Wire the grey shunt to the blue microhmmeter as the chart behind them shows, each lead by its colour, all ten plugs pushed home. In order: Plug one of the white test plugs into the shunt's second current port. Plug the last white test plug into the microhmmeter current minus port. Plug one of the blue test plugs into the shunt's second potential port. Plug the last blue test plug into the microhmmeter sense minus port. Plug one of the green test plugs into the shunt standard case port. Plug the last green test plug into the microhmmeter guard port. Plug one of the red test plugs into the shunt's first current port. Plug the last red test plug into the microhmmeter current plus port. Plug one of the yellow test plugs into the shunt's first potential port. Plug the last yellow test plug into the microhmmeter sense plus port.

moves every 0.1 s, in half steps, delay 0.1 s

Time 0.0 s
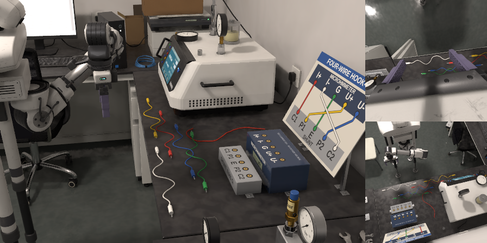C524 R437630552499600500474500597110e428604635

hold
R500496500
R500484500e500484500
R500468500e500466500
R500452500e500454500
R500444500e498452498
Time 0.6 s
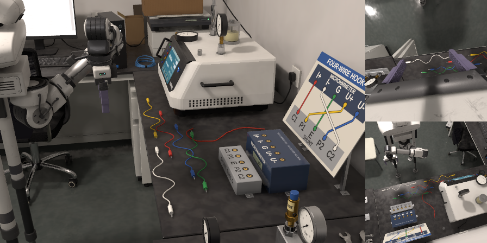C524 R437625552499600500474500597110e428601635

R500450500e498454498
R500458500e500458500
R500460500e502458500
R500456500e500456500
R500458500e500456500
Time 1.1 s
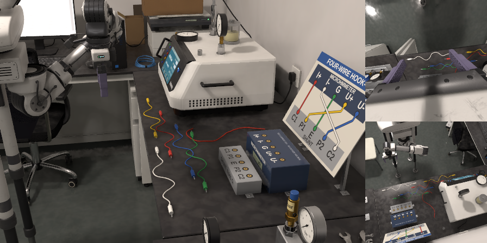C524 R437612552499600500474500597110e428589635

R500460500e500458502
R500470500e502462502
R500484500e502478502
hold
hold
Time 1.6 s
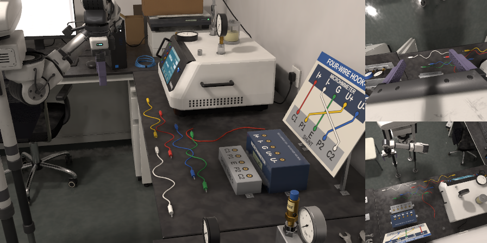C524 R437605552499600500474500597110e428579635

hold
hold
hold
R498498498
R493496493496500501500
R488494488493500505500e511510496
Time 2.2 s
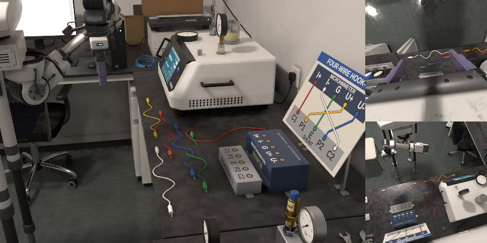C524 R437605551499600499474500597110e428579635

R481492482491500506500e520518494
R476488477486500508500e522522490
R469484472484498511500e525526488
R463480470483498515500e529530485
R457476469480500517500e534534480
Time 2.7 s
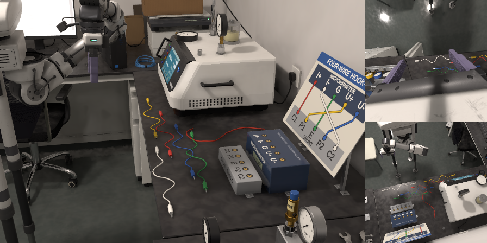C524 R431601546492599488473509596110e432583633

R451472468478500520500e539542477
R445466471477500526500e540546471
R439460476478500530500e543552466
R436456484479500535500e544558460
R435452489480502539500e546564454
